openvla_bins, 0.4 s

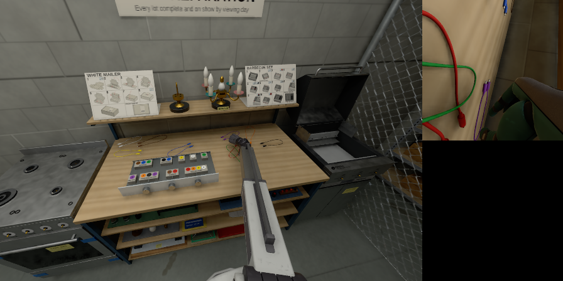R 203 4 1249, 38 -1 92, -87 -33 36, 7, tips 15 29 122, 15 66 123, 6 37 87, -9 31 78, -18 32 70. Base. Camera 825, 0 -79 -61

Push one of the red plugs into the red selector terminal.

136 130 127 128 129 129 20 128 128 128 128 128 128 128 128 128 128 128 128 128 128 128 128 128 128
